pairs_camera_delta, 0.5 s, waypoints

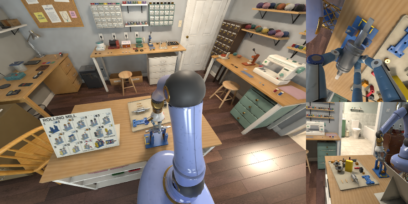R 32 172 721, 3 80 60, -21 -58 78, 24, tips 0 -47 146, 5 5 146, -5 5 146. Base. Camera 784, 0 -70 -72

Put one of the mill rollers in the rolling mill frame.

position x=+4 y=+17 z=+8 rotation rx=-0.6 ry=+2.0 rz=+0.9 grip=+7 thumb thumb_x=+0 thumb_y=+26 thumb_z=-7 index index_x=-27 index_y=-17 index_z=-24 middle middle_x=+27 middle_y=-17 middle_z=-24 | base forward=+0 left=+0 turn_left=+0.0
